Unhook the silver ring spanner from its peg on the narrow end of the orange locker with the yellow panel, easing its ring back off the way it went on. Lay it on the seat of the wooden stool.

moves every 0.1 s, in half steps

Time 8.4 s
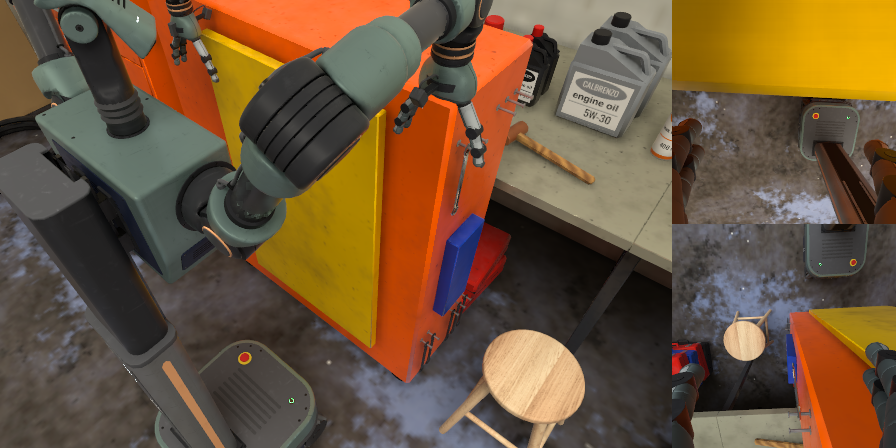C548 R538627412500600500425500567126t500425646i512574647m488574647e490571349 L403666544500600500575500433126t500575645i512426647m488426647e342576502

R498498498 L498498498
hold
R500498498502498500500
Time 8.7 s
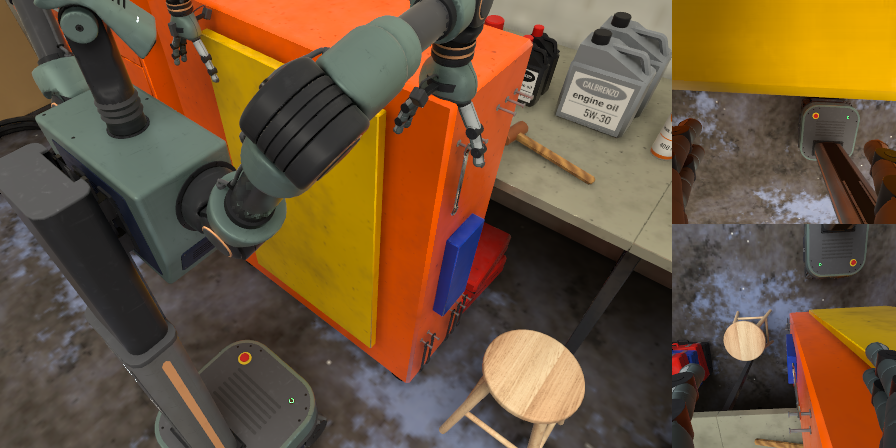C548 R538627412500600500425500566126t500425646i512574647m488574647e490571349 L403665544500600500575500433126t500575645i512426647m488426647e342576502

R505500497506496501500
R509500496507492504500
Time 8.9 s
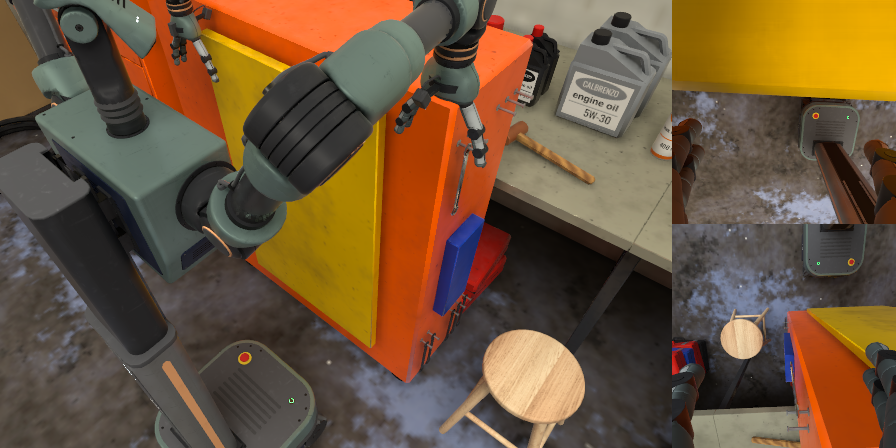C548 R539628412499600503424498565126t500425646i512574647m488574647e491572348 L403666544500600500575500433126t500575645i512426647m488426647e342576502

R513500497511488505500
R517502496513486505500
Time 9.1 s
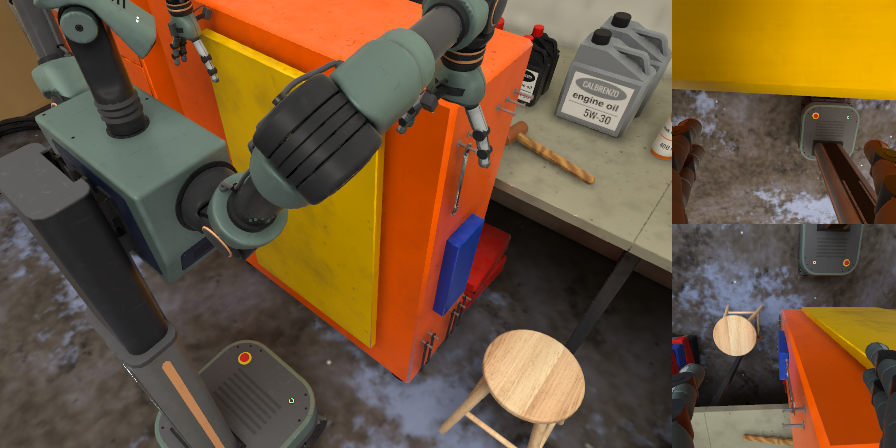C548 R540628412497600506422495562126t500425646i512574647m488574647e493574346 L403665544500600500575500433126t500575645i512426647m488426647e342576502

R520504494517484506500
R524506495519482506500
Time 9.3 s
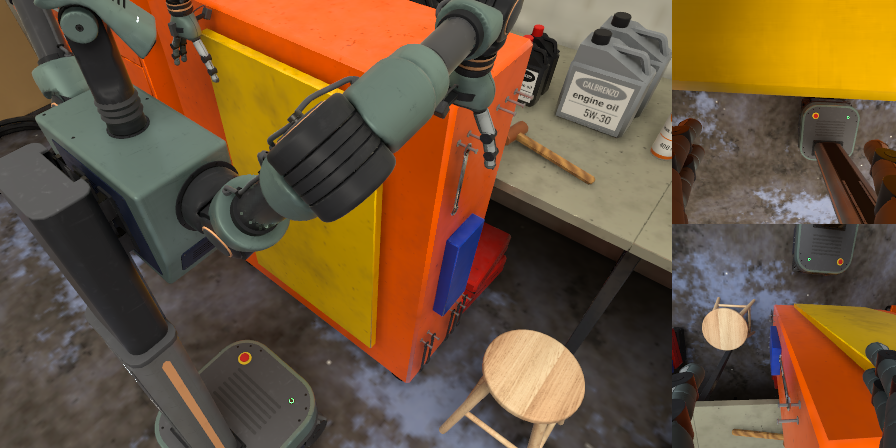C548 R543628412494599513418487555126t500425646i512574647m488574647e496578343 L403666544500600500575500433126t500575645i512426647m488426647e342576502

R528508494523480505500
R530510495525478506500
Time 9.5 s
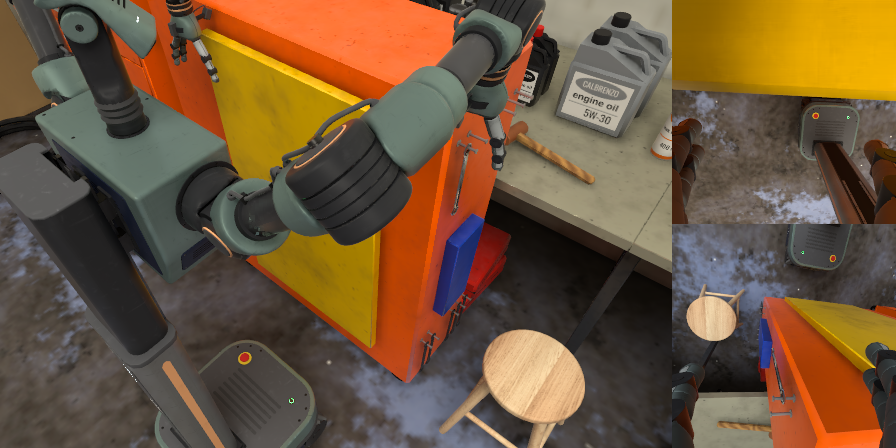C548 R546629412490597521414481547126t500425646i512574647m488574647e500583340 L403665544500600500575500433126t500575645i512426647m488426647e342576502

R532514493527476506500
R534518493530474505500
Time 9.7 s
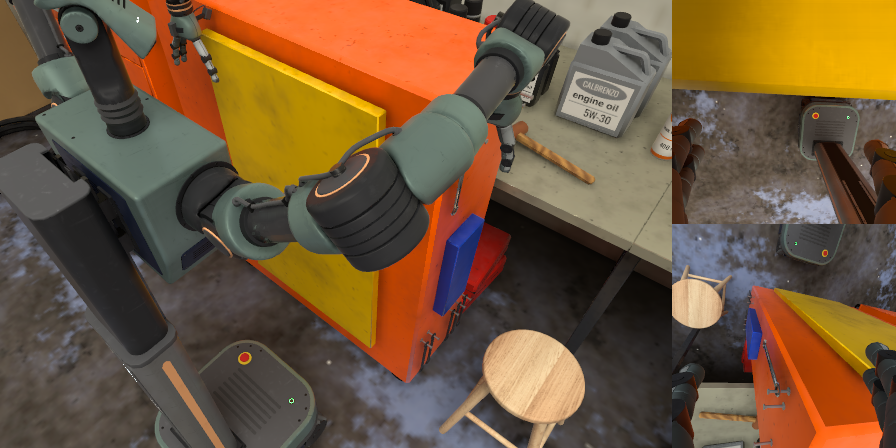C548 R549631411487595528412476540126t500425646i512574647m488574647e504589337 L403665543500600500575500433126t500575645i512426647m488426647e342576502

R536524496532474503500
R536528496532476503500
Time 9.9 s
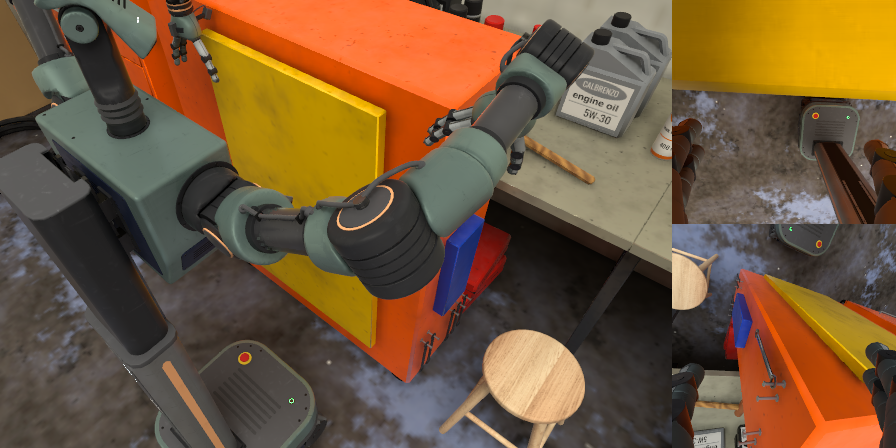C548 R554634411481590540408469525126t500425646i512574647m488574647e509597334 L403665543500600500575500433126t500575645i512426647m488426647e342576502

R536534496534476504500
R533538497534476502500
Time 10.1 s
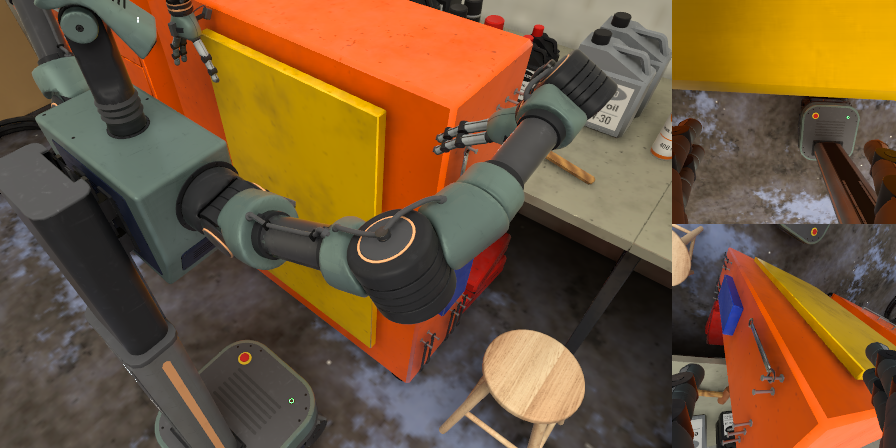C548 R558638411475584549407465512126t500425646i512574647m488574647e514606332 L403665543500600500575500433126t500575645i512426647m488426647e342576502

R531542501535478500500
R528548504535478500500
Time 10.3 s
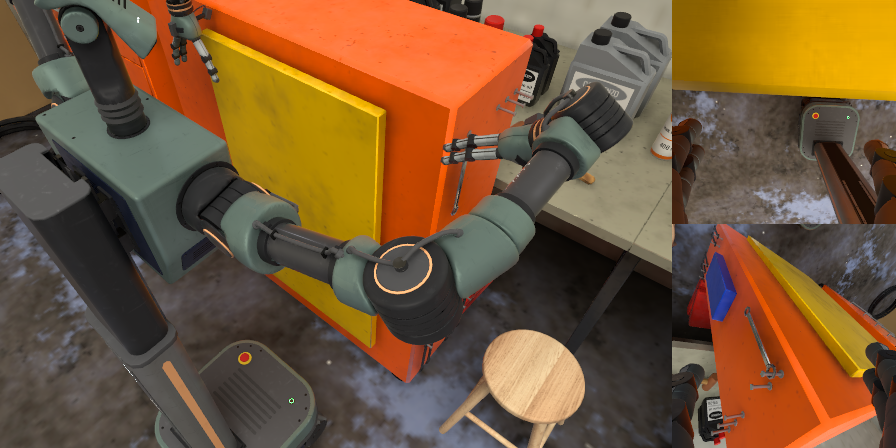C548 R561643412471576558407464499126t500425646i512574647m488574647e517616331 L403665543500600500575500433126t500575645i512426647m488426647e342576502

R525550506535480500500
R521552509533482499500
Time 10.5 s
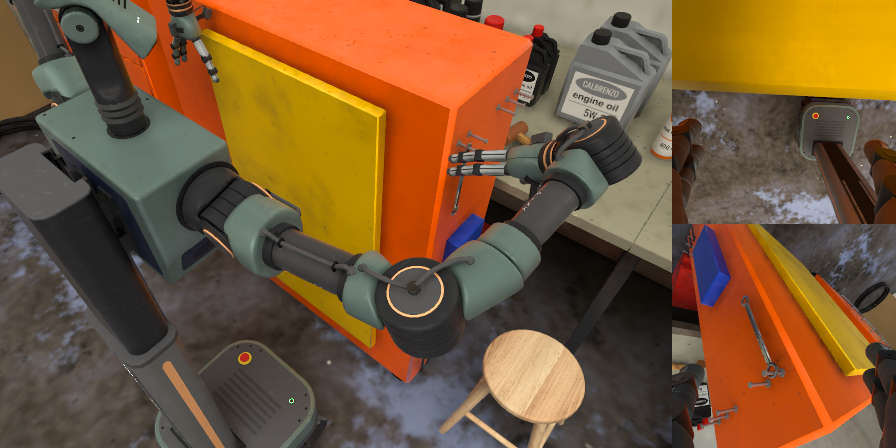C548 R564648413466568565407465488126t500425646i512574647m488574647e520626331 L403665543500600500575500433126t500575645i512426647m488426647e342576502

R516552512531484499500
R513552513529486498500
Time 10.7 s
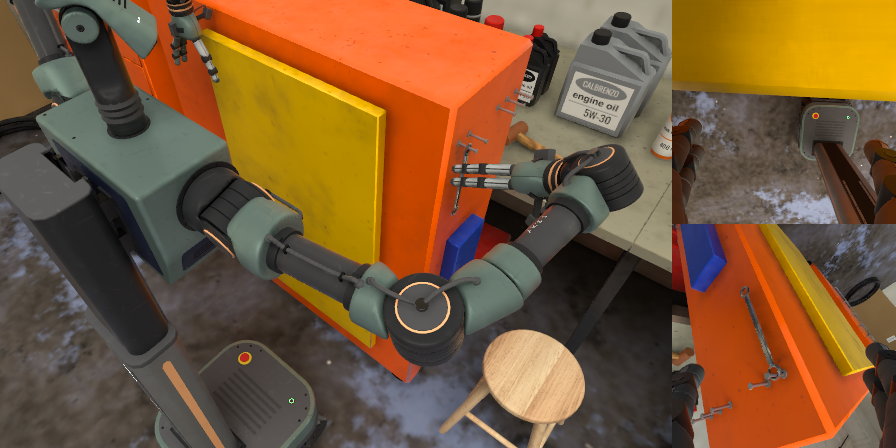C548 R566654415462560570408467478126t500425646i512574647m488574647e522635332 L403665543500600500575500433126t500575645i512426647m488426647e342576502

R509552516529488498500
R504548517527490500500
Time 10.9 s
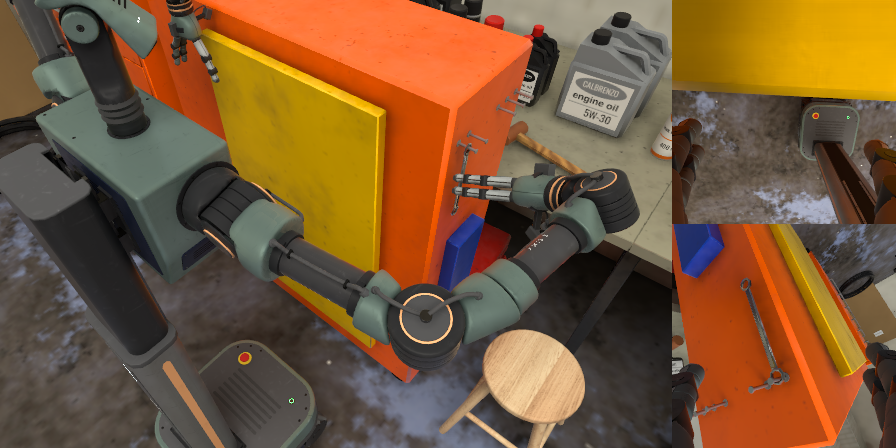C548 R567659417459553574409470471126t500425646i512574647m488574647e523643334 L403665543500600500575500433126t500575645i512426647m488426647e342576502

R502544517525492499500
R500538518521492499500
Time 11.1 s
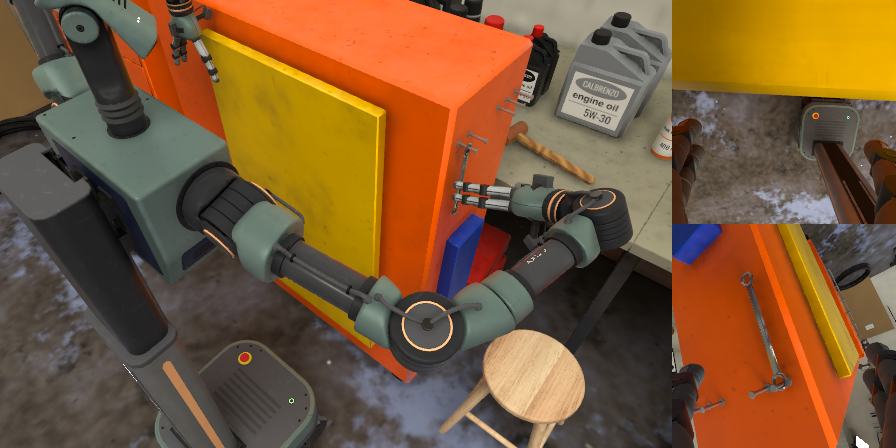C548 R568664419457546578410473466126t500425646i512574647m488574647e524649336 L403665543500600500575500433126t500575645i512426647m488426647e342576502

R498534516517494498500
R497528514515496499500
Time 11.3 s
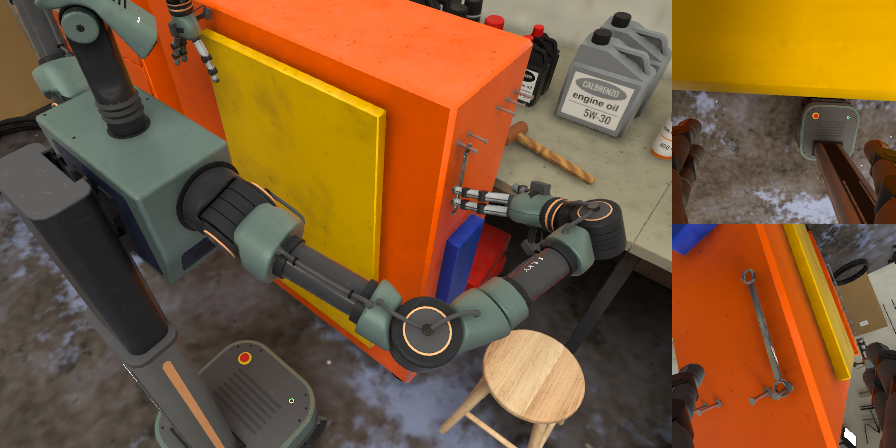C548 R568667420455542579411475463126t500425646i512574647m488574647e524655338 L403665543500600500575500433126t500575645i512426647m488426647e342576502

R495520511511496498500
R494512507508496500500
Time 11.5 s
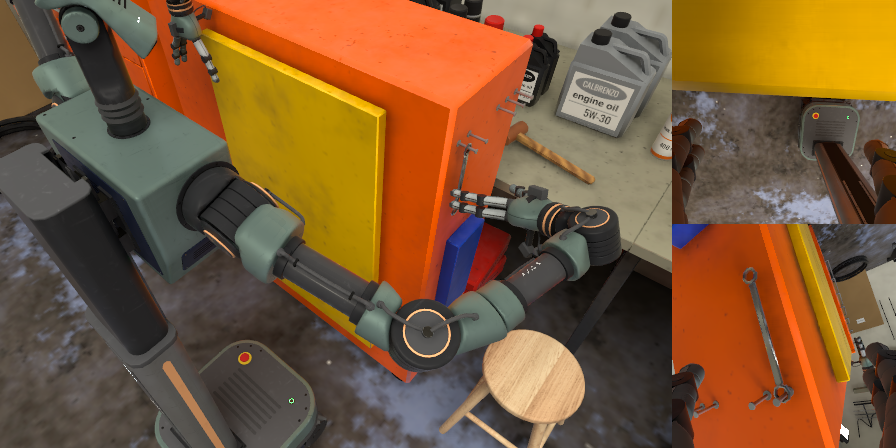C548 R568670422454538580411477460126t500425646i512574647m488574647e524658339 L403665543500600500575500433126t500575645i512426647m488426647e342576502

R497506503
R498502502
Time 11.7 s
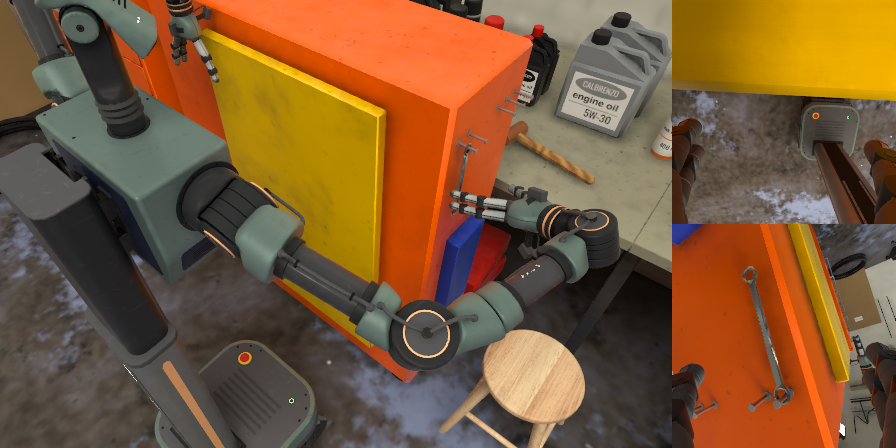C548 R568670422453537580412477459126t500425646i512574647m488574647e524660340 L403665543500600500575500433126t500575645i512426647m488426647e342576502

hold
hold
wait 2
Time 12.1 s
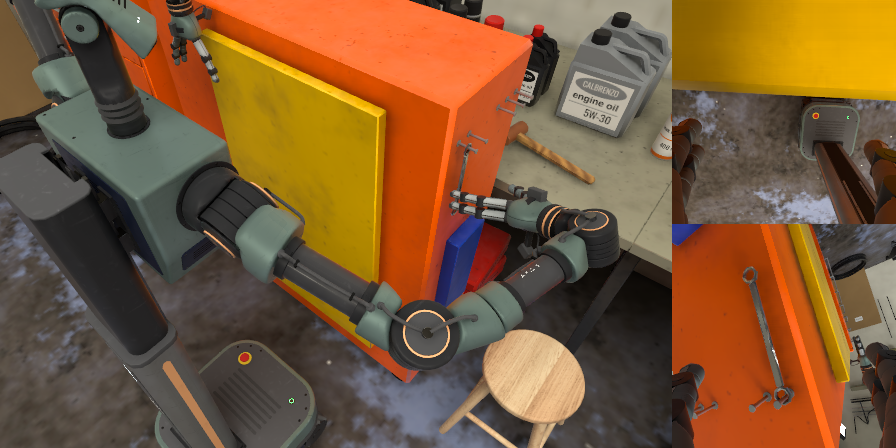C548 R568671422453537580412477459126t500425646i512574647m488574647e524660340 L403665543500600500575500433126t500575645i512426647m488426647e342576502

hold
R494496499
R492496498
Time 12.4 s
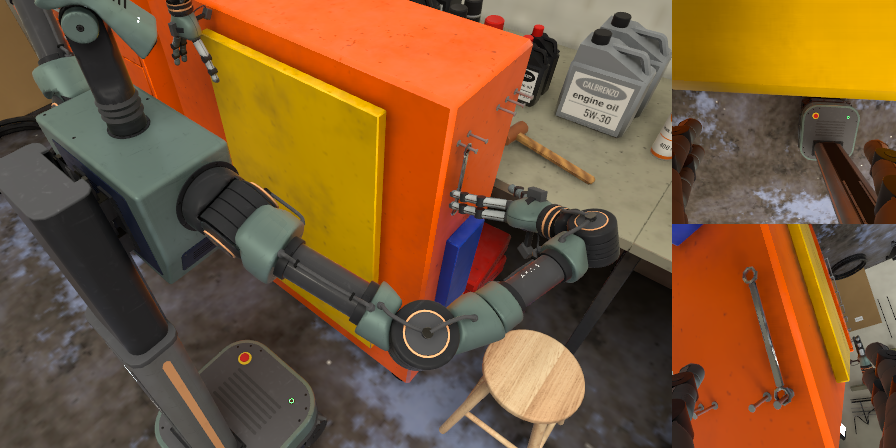C548 R568670422453537580412477459126t500425646i512574647m488574647e524660340 L403665543500600500575500433126t500575645i512426647m488426647e342576502

hold
hold
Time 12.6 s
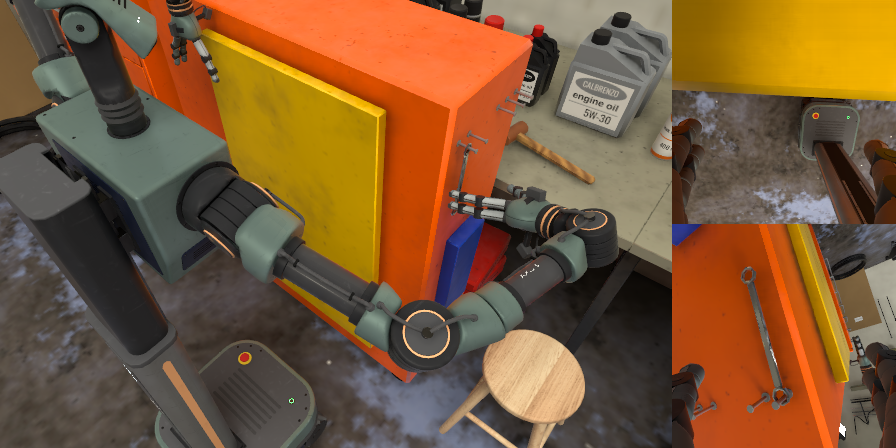C548 R567670422453537580412477459126t500425646i512574647m488574647e524659339 L403665543500600500575500433126t500575645i512426647m488426647e342576502

hold
R503508505507498497500t500503500i500497500m500497500 L494500492
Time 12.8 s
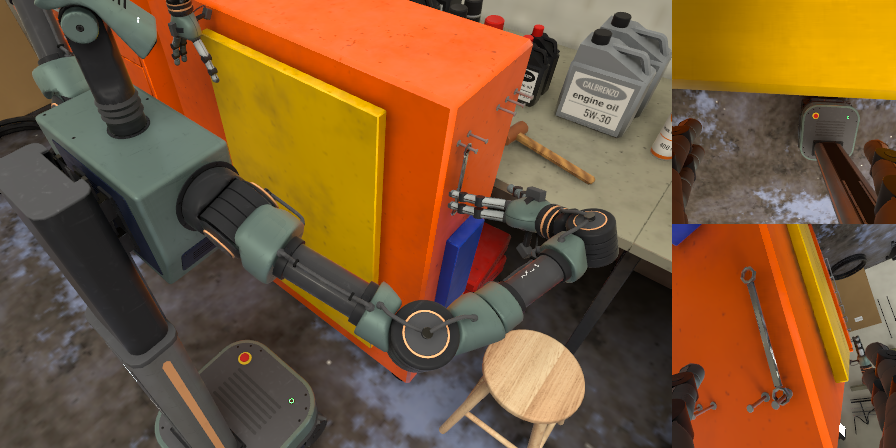C548 R567670422453537580412477459126t500425646i512574647m488574647e524659339 L403665543500600500575500433126t500575645i512426647m488426647e342576502

R509522512515496497500t500512500i500489500m500489500 L489500485
R514536522521492497500i500488500m500488500 L483498474
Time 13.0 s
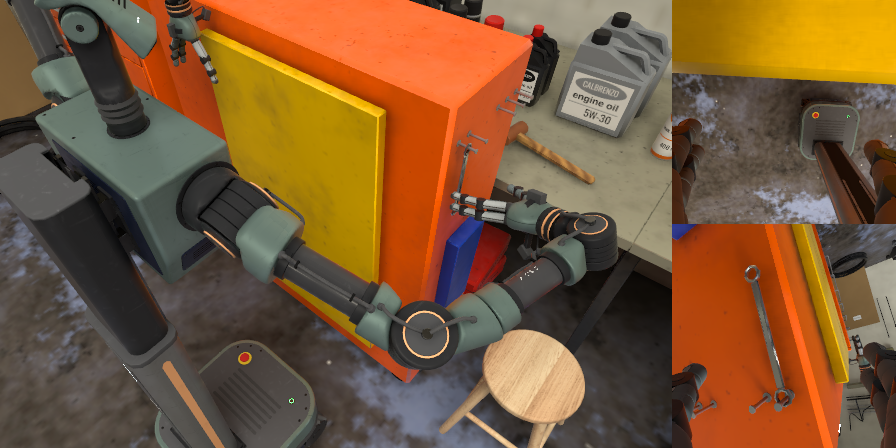C548 R568672423453535581412480458126t500427646i512572647m488572647e525664343 L402666542500600500575500433126t500575645i512426647m488426647e340577502

R516544530526490496500t500510499i500489499m500489499 L478498462
R514546536528488496500t500507499i500490499m500490499 L472500453
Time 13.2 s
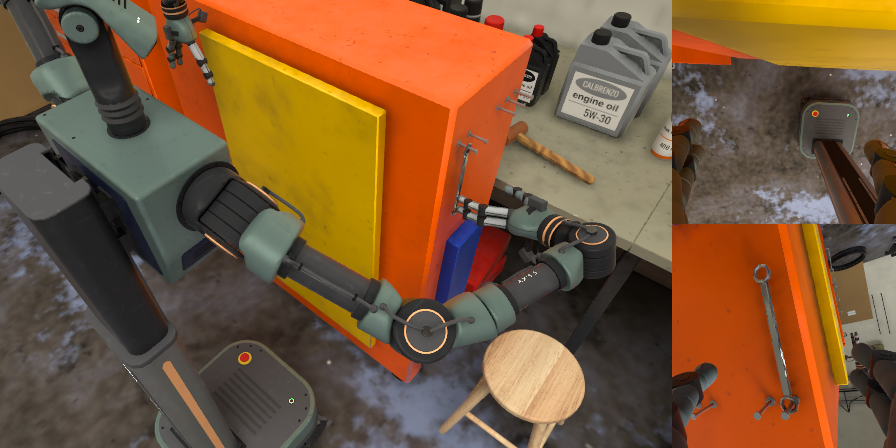C548 R570676426451529582413484453109t500436646i512562647m488562647e526671351 L401665539500600500575500433126t500575645i512426647m488426647e335579501

R510542535528488496500t500506500i500489500m500489500 L468500450
R504532530524490495500t500506500i500488500m500488500 L470500450
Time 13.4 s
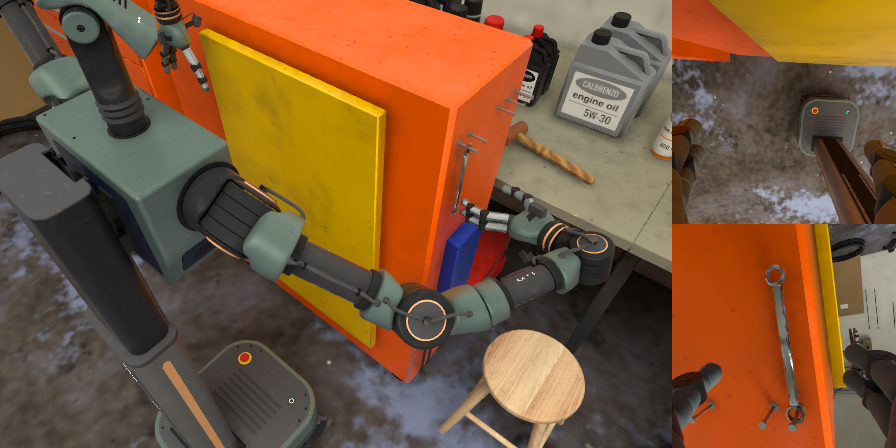C548 R572682431446518582416492447097t500441645i512555646m488555646e527675361 L397665533500600500575500433126t500575645i512426647m488426647e328583501

R500520518517494496500t500506500i500487500m500487500 L473498457
R500512508513496497500t500507500i500488500m500488500 L479498466
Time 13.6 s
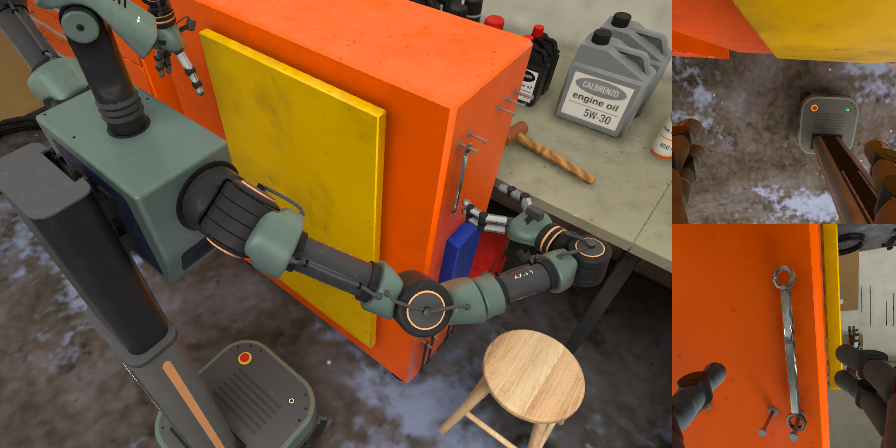C548 R572684433444513582417497444086t500445646i512548647m488548647e527676366 L395665528500600500575500433126t500575645i512426647m488426647e322588501

R499508504509498498500t500508500i500488500m500488500 L486498478
Rt500509500i500488500m500488500 L492500490
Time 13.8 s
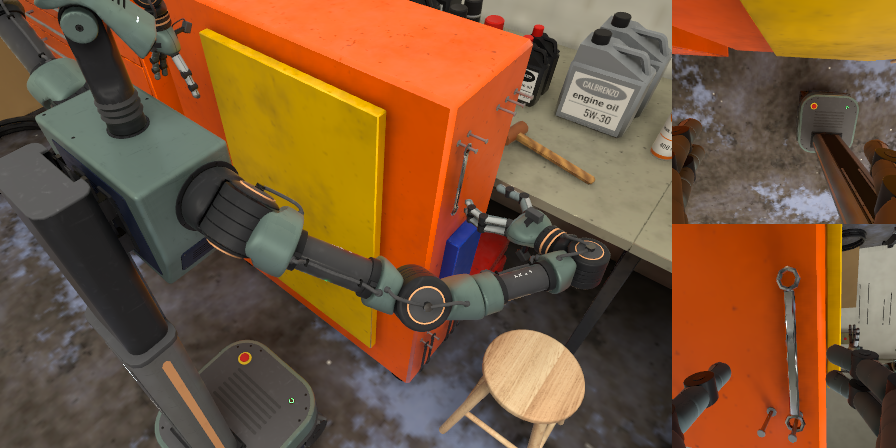C548 R572685434444511582418500443075t500449646i512541647m488541647e528676368 L394665526500600500575500433126t500575645i512426647m488426647e319592502

R498500500t500509500i500495500m500495500
Rt500509500i500495500m500495500
